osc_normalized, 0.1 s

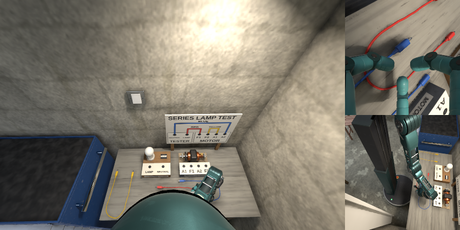R 280 -102 42, 0 61 -79, 85 43 32, 27, tips 0 -22 136, 19 11 136, -19 11 136. Base. Camera 109 0 955, 67 1 -74, 1 -100 0

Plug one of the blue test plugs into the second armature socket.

[0.002, -0.002, -0.012, 0.008, 0.003, -0.005, 0.63, 0.000, 0.000, 0.000, 0.000, 0.000, 0.000, 0.000, 0.000, 0.000, 0.000, 0.000, 0.000]
